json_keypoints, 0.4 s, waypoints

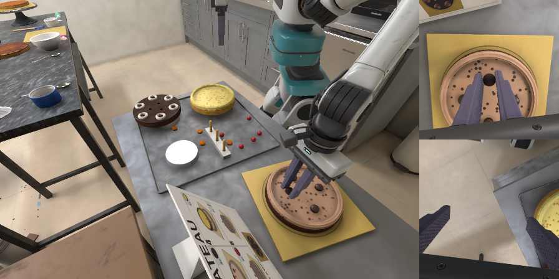R 372 -15 218, 0 0 -100, 0 100 0, 128. L 168 704 84, 11 5 -99, 49 -87 1, 20. Base. Camera 332 985 545, 9 -70 -71, -100 -8 -5
{"right": {"points": [372.5, -15.3, 337.9, 372.4, -89.3, 217.9, 372.4, 58.7, 217.9]}, "left": {"points": [154.1, 697.5, 202.7, 177.5, 686.5, 83.8, 157.6, 721.5, 83.5]}, "base": [0.0, 0.0, 0.000]}

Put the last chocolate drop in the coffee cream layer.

{"right": {"points": [372.5, -15.3, 337.9, 372.5, -89.3, 218.0, 372.5, 58.7, 217.9]}, "left": {"points": [154.5, 698.2, 194.5, 176.7, 688.3, 75.5, 158.1, 721.0, 75.2]}, "base": [-0.1, 0.0, 0.000]}
